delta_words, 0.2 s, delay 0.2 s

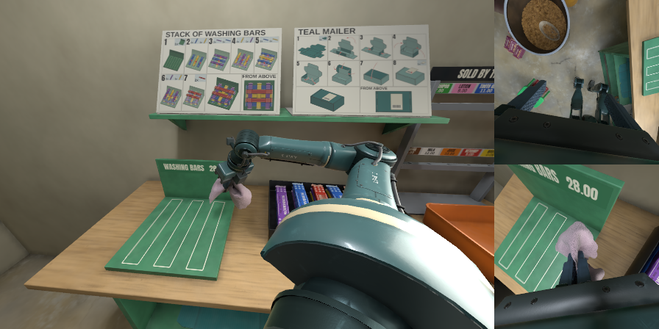R -70 319 492, -33 85 40, 78 1 62, 4. L -454 144 -53, 0 100 0, 57 0 82, 110. Base. Head -55 26. Camera 504, 0 44 90, 100 0 0

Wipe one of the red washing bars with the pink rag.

R right 107 away 15 cw 10 close 4 L right 0 tipaway 0
